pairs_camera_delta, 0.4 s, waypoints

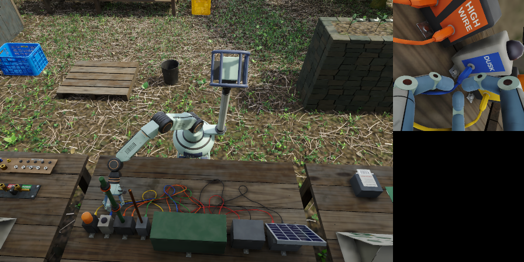R -460 433 1394, -6 99 -12, -87 -11 -47, 15, tips 0 -16 132, 13 7 132, -14 7 132. Base. Camera 1359, 0 -67 -74

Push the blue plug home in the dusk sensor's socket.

position x=+0 y=-1 z=+2 rotation rx=-0.7 ry=+0.0 rz=+0.0 grip=-15 thumb thumb_x=+0 thumb_y=+8 thumb_z=+1 index index_x=-7 index_y=-4 index_z=+1 middle middle_x=+7 middle_y=-3 middle_z=+0 | base forward=+0 left=+0 turn_left=+0.0
